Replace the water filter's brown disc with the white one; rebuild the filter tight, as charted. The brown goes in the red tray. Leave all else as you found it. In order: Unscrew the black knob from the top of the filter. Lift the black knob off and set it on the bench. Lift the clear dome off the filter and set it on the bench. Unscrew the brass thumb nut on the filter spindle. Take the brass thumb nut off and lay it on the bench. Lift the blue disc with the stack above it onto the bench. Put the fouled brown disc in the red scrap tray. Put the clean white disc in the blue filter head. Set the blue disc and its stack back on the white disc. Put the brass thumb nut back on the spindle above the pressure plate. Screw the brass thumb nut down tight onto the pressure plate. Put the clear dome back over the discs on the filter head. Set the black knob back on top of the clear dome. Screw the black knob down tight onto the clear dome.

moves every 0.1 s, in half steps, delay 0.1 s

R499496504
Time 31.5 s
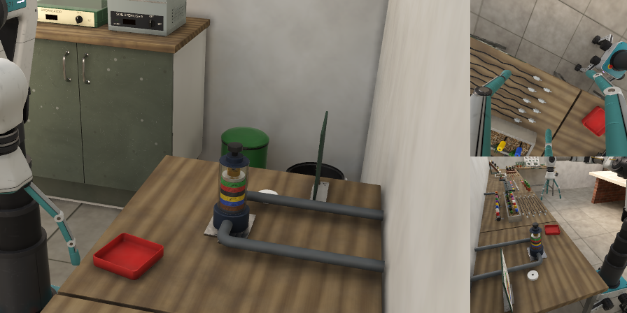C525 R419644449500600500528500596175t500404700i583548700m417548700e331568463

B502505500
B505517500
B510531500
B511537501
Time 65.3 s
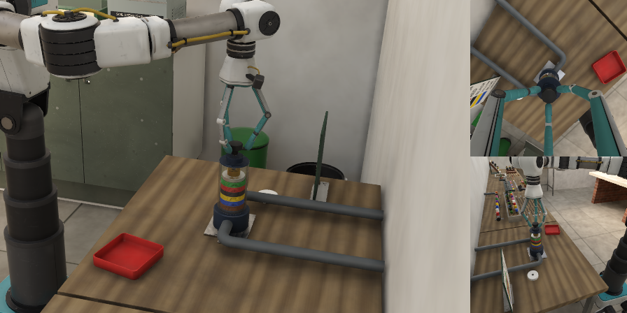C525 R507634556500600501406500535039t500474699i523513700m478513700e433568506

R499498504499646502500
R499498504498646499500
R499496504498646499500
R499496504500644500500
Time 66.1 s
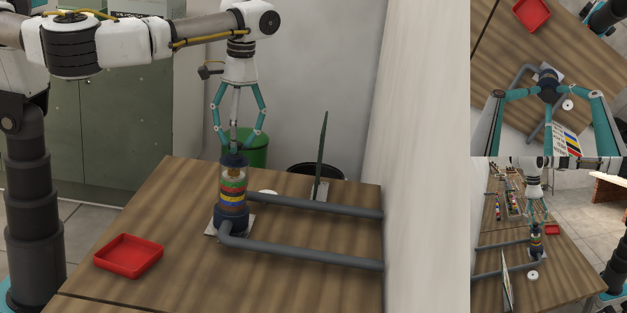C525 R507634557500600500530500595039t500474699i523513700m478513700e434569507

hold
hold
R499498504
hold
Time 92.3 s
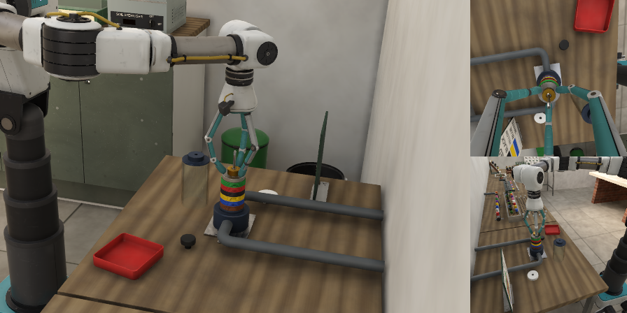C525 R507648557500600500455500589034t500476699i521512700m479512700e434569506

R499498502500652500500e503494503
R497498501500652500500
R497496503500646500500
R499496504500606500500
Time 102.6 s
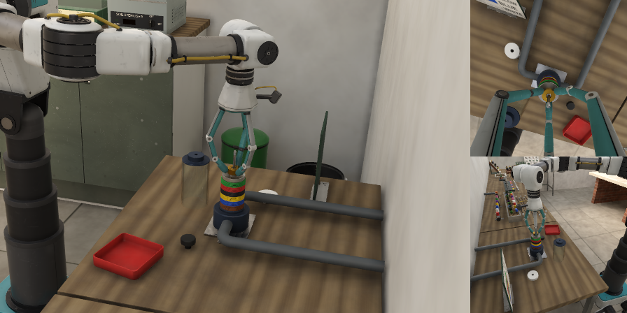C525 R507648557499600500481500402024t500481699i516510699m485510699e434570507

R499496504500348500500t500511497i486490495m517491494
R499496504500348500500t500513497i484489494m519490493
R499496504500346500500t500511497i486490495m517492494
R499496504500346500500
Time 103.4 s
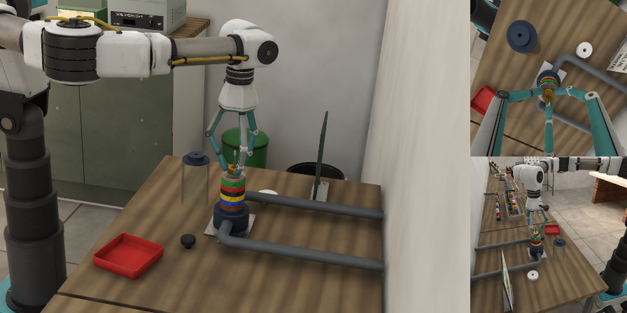C525 R507648556500600500600500497023t500482699i515510699m485510699e434571506

Ri482487492m522489491
Rt500510497i488491495m516492494
Rt500511497i487490495m517492494
Rt500510497i488491495m516492494
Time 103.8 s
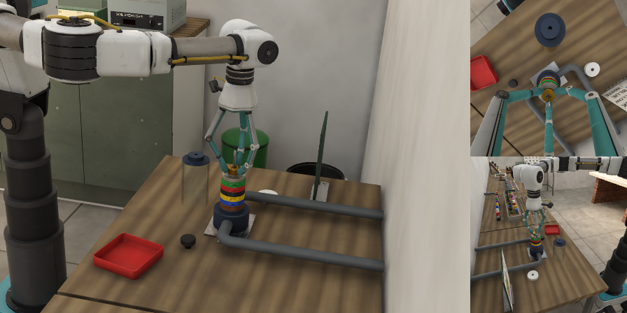C525 R507648556500600500597500522024t500481699i516510699m485510699e434571507

Rt500508498i491493497m512494496
R499496504500504500500t500503499i497498499m504498499
R499496504500516500500t500499500i501500500m499500500
R497498503500556500500t500499500i501501500m499501500
R497498503500600500500t500498500i502501500m499501500
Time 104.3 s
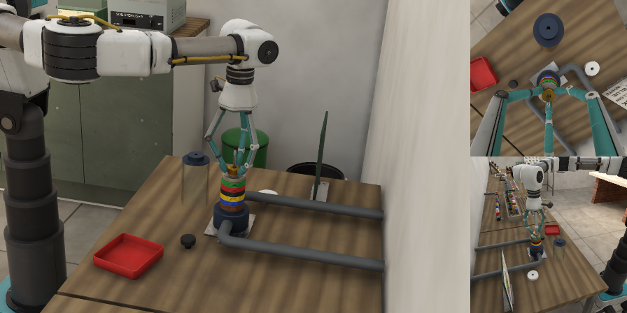C525 R507648557500600500600500506028t500479699i517510699m483511700e434571507

R497498503500634500500t500498500i502502500m498501500
R499498502500648500500t500498500
R499498502500652500500
R499498502500652500500i501500500m498500500
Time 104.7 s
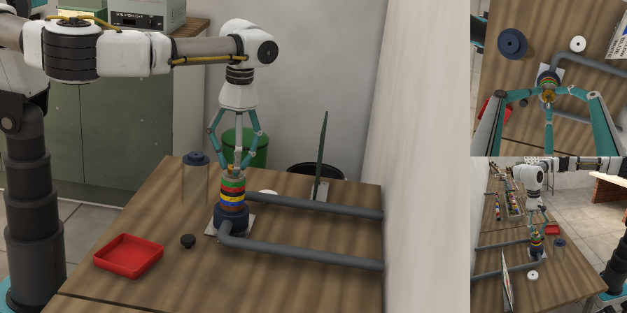C525 R507648557500600501572501431032t500477699i519512699m481512700e434571507

R497498501500654500500i501500500e499496497
R497498501500654500500
R497496501498654499500t500499500i501500500
R499496504500654500500i501500500
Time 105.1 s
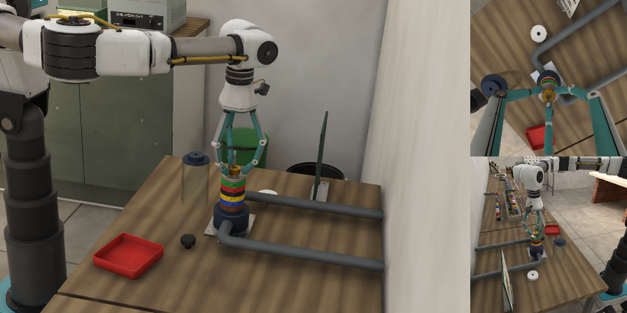C525 R507648557500600501505501400034t500477699i520512699m480512700e433570506

R499496504500654500500
R499498504500654500500
R497498501500652500500
R497498501500652500500e500496500
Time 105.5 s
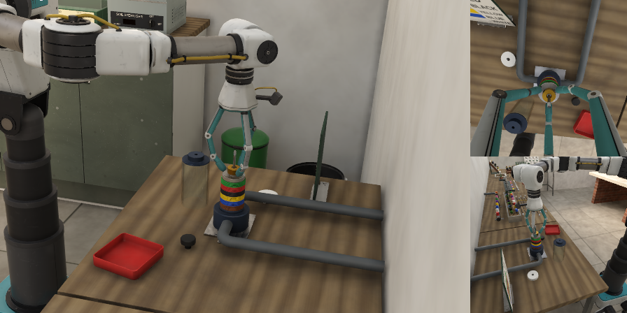C525 R507648557500600500427500432034t500476699i520512700m480512700e433570506

R499498504500654500500
R499498504500654500500
R499498504500654500500
R497498501499654502500
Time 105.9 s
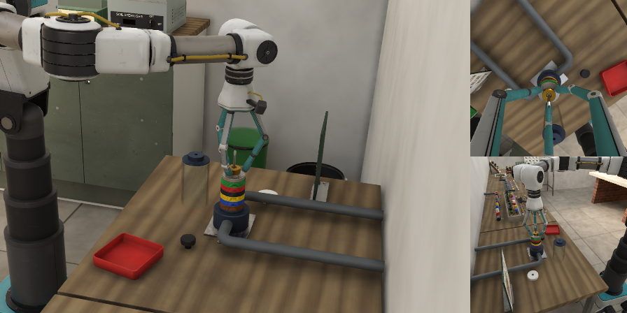C525 R507648557500600500403500523034t500476699i521512700m480512700e433570506

R497496501500654500500
R499496504500654500500
R499496504500652500500e500494500
R499498504500654500500
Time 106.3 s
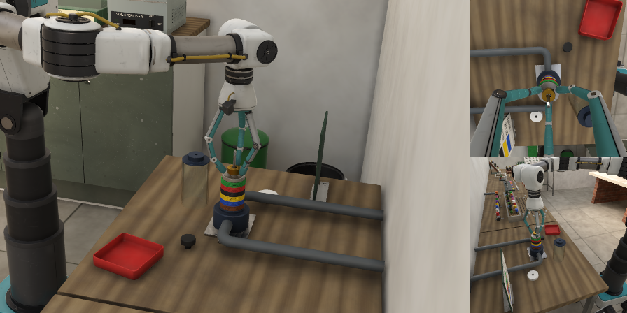C525 R507648557500600500455500589034t500476699i521512700m480512700e433569506

R499498502500654500500
R497498501499654502500
R497498501500654500500
R499498504500646500500
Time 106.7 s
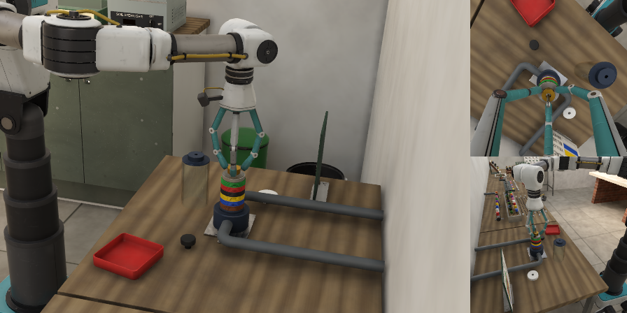C525 R507648557500600500529500596034t500476699i521512700m480512700e434568507

R499498504500604500500
R499498504500558500500
hold
hold
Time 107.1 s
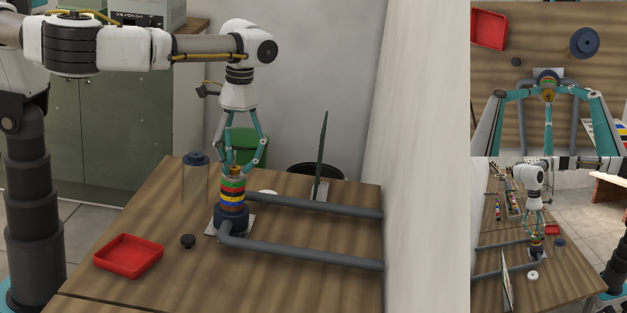C525 R507648557500600500569500573034t500476699i521512700m480512700e434569507

hold
hold
R497498501500498500500t500504500i496497500m505497500
R497498501500496500500
R497498501500494500500t500504500i496497500m505497500
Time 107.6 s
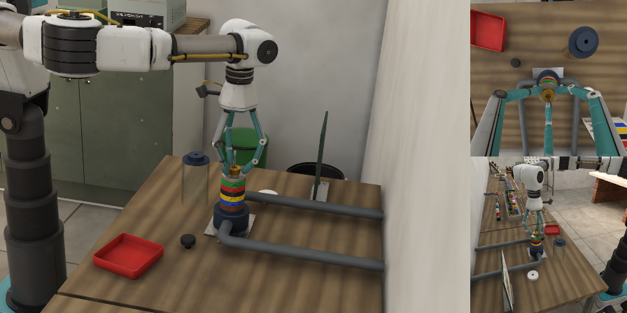C525 R507648557500600500568500573028t500479699i518510700m483510700e434569507

R499498502500484500500t500504500i495498500m501499499
R499498502500446500500t500502499i496498499m504497498
R499498502500402500500t500507498i490494497m512493496
R499496502500368500500t500511496i486490494m518491494e500498500
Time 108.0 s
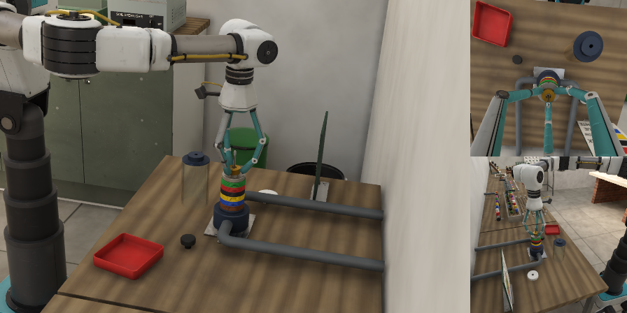C525 R507648557500600500540500592025t500480699i516510700m483509699e434569506

R499496502500354500500m517492494
R497496501498348499500
R497496503498346499500i486491494m515492495
R497496503500346500500
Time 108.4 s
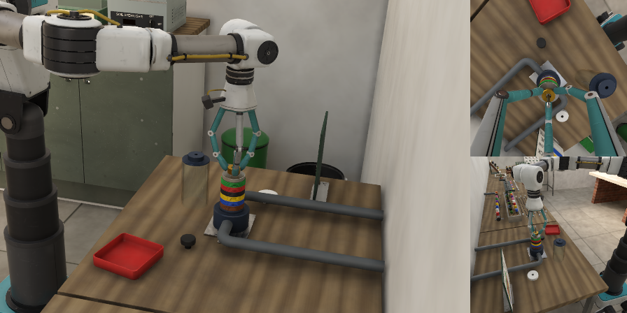C525 R507648557500600500467500594024t500481699i516509699m484509699e434569507

R499496502500346500500
R499496502500346500500
R499496502501346498500
R499496502501346498500
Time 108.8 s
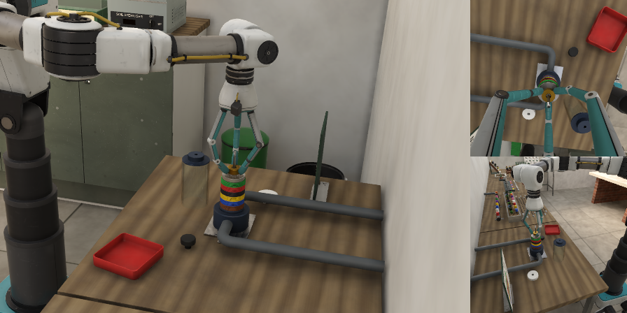C525 R507648557500600500407500536024t500481699i516509699m484509699e434570506

R499496504501346498500
R499496504500346500500
R499496504500346500500e500500500
R499496504500346500500
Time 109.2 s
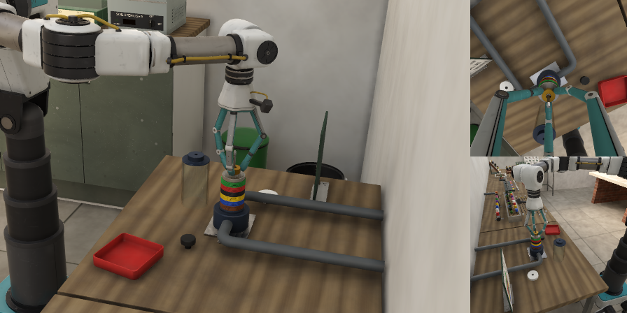C525 R507648557500600500418500442024t500481699i516509699m484509699e434570506

R499496504500346500500
R499496504501346498500
R499496504501346498500
R499496504501346498500
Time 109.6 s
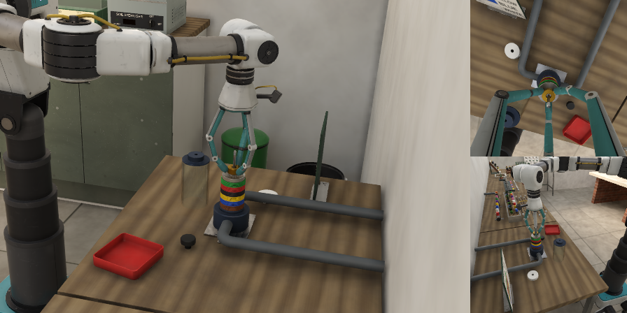C525 R507648556500600500481500402024t500481699i516509699m484509699e434571506

R499496504500346500500
R499496504500346500500e498496499
R499496504500346500500
R499496504500346500500
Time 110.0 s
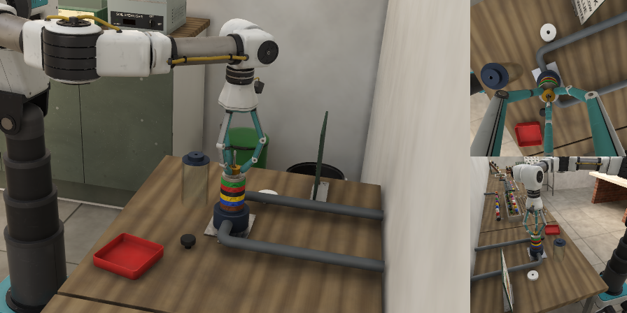C525 R507648557500600500571500430024t500481699i516509699m484509699e434570506

R499496504500346500500
R497496503500346500500
R497496503500354500500
R497496503500396500500
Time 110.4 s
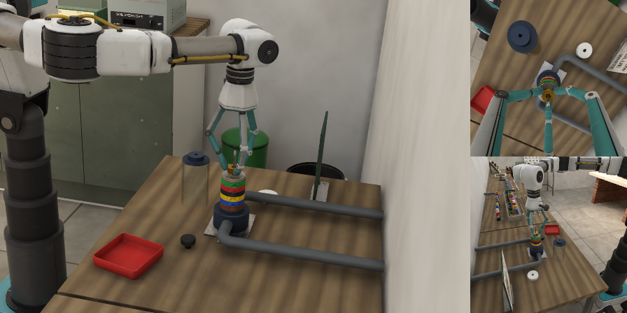C525 R507648557500600500600500507024t500481699i516509699m484509699e434571507

R497496503500442500500
hold
Ri487490494m516493494
hold
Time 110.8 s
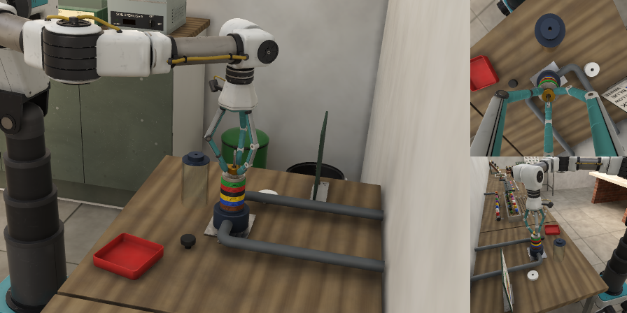C525 R507648557500600500597500523024t500481699i516509699m484510699e434571506

hold
R499496504500504500500t500505499i493495498m508496498
R499496504500516500500t500499500i499500500m500499500
R499496504500556500500i500501500m499500500
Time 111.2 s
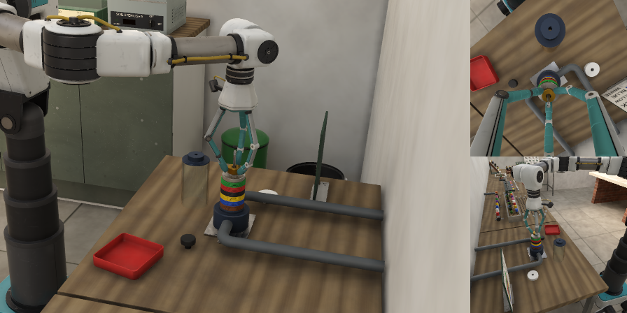C525 R507647557500600500598500518026t500480699i517509699m483510700e434571506

R497496503500602500500t500498500i501501500m498500500
R497498501500634500500t500498500i502502500m498500500
R497498501500650500500t500498500m498500500
R499498502500654500500t500499500e502498501
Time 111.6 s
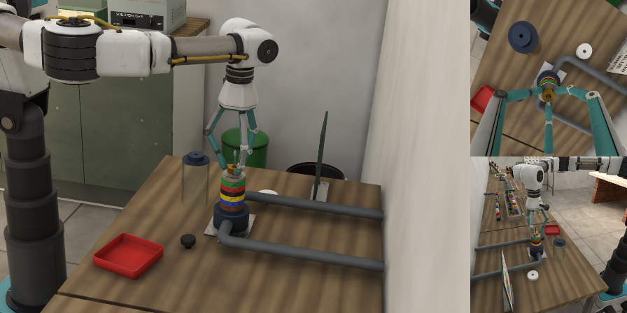C525 R507647557500600500591500457031t500478699i518511699m481511700e434571506

R499498502500654500500i502501500m498501500
R499498502500654500500t500499500
R497498503500654500500
R497496503500656500500
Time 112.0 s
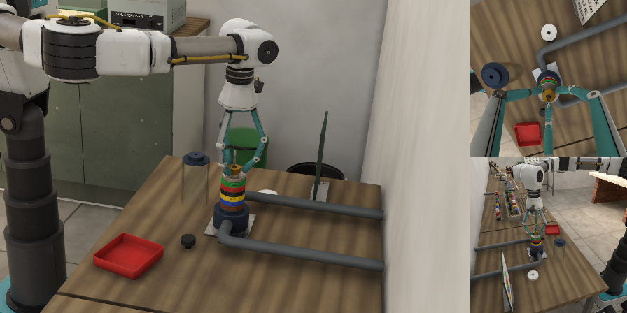C525 R507647557500600501525501403034t500477699i520512699m479512700e433571506

R499498504500656500500
R499498502500656500500t500499501e500494500
R499498502500654500500
R499496502500654500500
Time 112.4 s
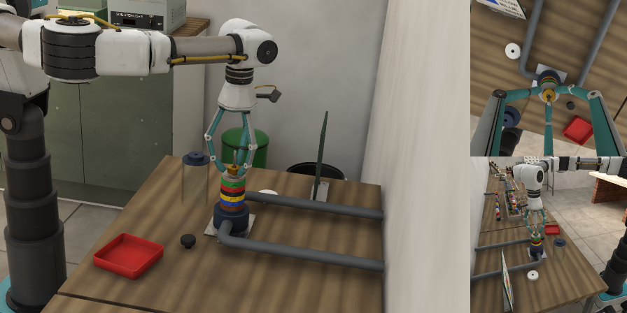C525 R507647557500600501433501426035t500476700i520512699m479512700e433570506

R497496503500654500500
R499498504499656502500
R499498504499656502500
R499498504500656500500
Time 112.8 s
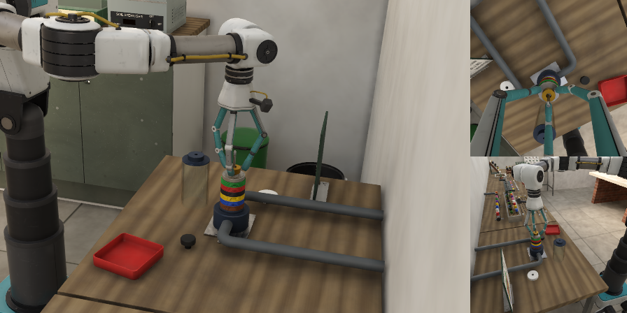C525 R507647557500600501400500504035t500476700i520512699m479512700e433570506

R499498502498654499500
R497496501498654499500
R497496501500654500500e500492500
R499498504500656500500
